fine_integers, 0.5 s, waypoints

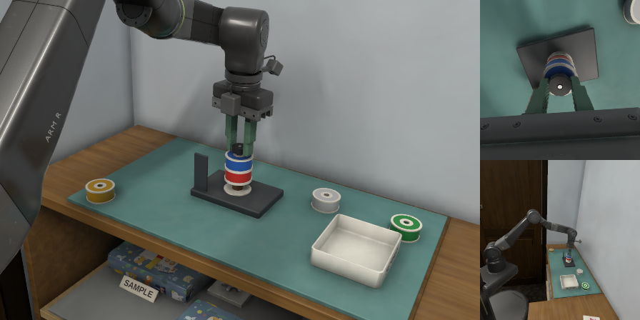R 483 -520 901, 0 0 -100, -90 -44 0, 31. Base. Camera -321 -124 1311, 80 -40 -44, -42 -91 5
48302,-51977,90106,-26648,16631,34,3073,0,0,0

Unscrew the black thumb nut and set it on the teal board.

48296,-51977,90288,-23806,20494,41,4573,-11,43,0
